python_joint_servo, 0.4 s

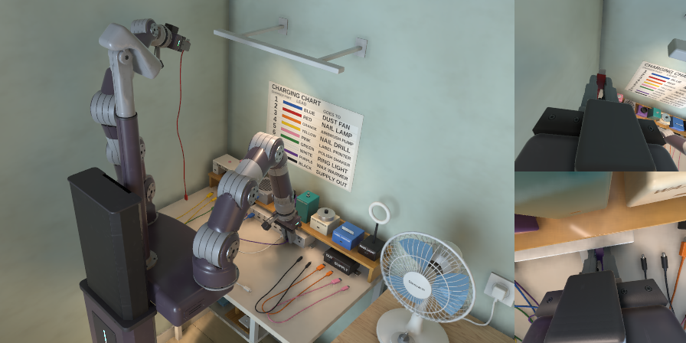R joints -13 41 15 100 -21 9 34, 505 -100 33, 26 0 -97, -1 -100 0, 15. L joints 28 -11 -20 94 12 53 -19, 379 319 674, 87 28 -42, 26 -96 -11, 15. Torso joints 662. Base. Camera -642 -956 1154, 64 57 -51, 69 -73 4
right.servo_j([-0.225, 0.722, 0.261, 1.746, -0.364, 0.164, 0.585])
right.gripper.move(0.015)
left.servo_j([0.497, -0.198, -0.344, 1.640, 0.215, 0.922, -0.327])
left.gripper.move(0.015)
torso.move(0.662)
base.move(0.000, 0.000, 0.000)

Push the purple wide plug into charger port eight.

right.servo_j([-0.226, 0.728, 0.254, 1.742, -0.353, 0.170, 0.575])
right.gripper.move(0.030)
left.servo_j([0.498, -0.198, -0.344, 1.640, 0.216, 0.922, -0.328])
left.gripper.move(0.000)
